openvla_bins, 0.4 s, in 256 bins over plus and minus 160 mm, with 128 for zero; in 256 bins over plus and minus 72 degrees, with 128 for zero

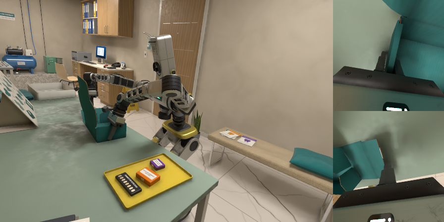R -508 -20 1251, 1 99 16, -57 -13 81, 0. L -297 132 950, -38 92 2, -58 -26 77, 17. Base. Camera 476, 10 -94 -31

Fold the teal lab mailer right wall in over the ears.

145 123 101 121 129 123 0 128 128 128 128 128 128 39 128 128 128
